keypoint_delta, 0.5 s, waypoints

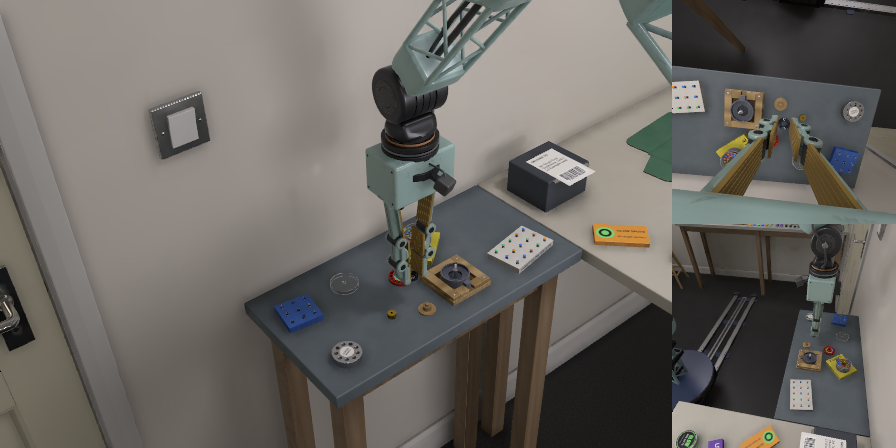R 68 901 1071, -1 100 0, -83 -1 -56, 23. Camera 990, -4 60 80, 100 7 0

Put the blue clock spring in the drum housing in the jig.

R578506551497500498504501504
